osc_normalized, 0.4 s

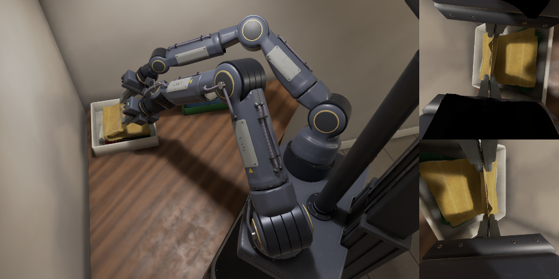R 737 -31 107, 53 41 -75, 54 51 66, 2. L 664 47 109, 67 21 -71, -54 -52 -66, 2. Base. Camera 99 519 889, 28 -55 -78, -87 -49 4

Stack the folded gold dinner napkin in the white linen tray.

[-0.078, -0.075, -0.110, -0.101, 0.096, 0.001, 0.92, -0.076, -0.076, -0.113, -0.100, 0.093, 0.002, 0.93, 0.000, 0.000, 0.000]
